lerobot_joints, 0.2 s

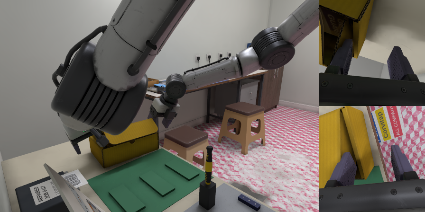R joints 41 0 -68 49 27 -48 60, 582 37 85, 40 19 -90, -5 -97 -23, 63. L joints 25 26 -28 62 44 -53 9, 586 314 86, 39 -20 -90, -1 97 -22, 63. Torso joints 583. Base. Camera -70 484 403, 78 -55 -30, -58 -81 -2
{"right_j1.pos": 41.1, "right_j2.pos": 0.1, "right_j3.pos": -68.4, "right_j4.pos": 49.2, "right_j5.pos": 27.0, "right_j6.pos": -48.1, "right_j7.pos": 60.2, "right_grip.pos": 67, "left_j1.pos": 24.8, "left_j2.pos": 25.9, "left_j3.pos": -27.9, "left_j4.pos": 61.9, "left_j5.pos": 43.9, "left_j6.pos": -52.7, "left_j7.pos": 8.7, "left_grip.pos": 67, "t1.pos": 582.8, "forward.pos": 0.0, "left.pos": 0.0, "turn_left.pos": 0.0}

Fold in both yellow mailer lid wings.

{"right_j1.pos": 41.4, "right_j2.pos": -0.1, "right_j3.pos": -68.9, "right_j4.pos": 49.0, "right_j5.pos": 27.6, "right_j6.pos": -48.6, "right_j7.pos": 58.8, "right_grip.pos": 68, "left_j1.pos": 25.0, "left_j2.pos": 26.0, "left_j3.pos": -28.0, "left_j4.pos": 61.7, "left_j5.pos": 44.1, "left_j6.pos": -52.9, "left_j7.pos": 8.4, "left_grip.pos": 68, "t1.pos": 582.8, "forward.pos": 0.1, "left.pos": -0.1, "turn_left.pos": 0.0}
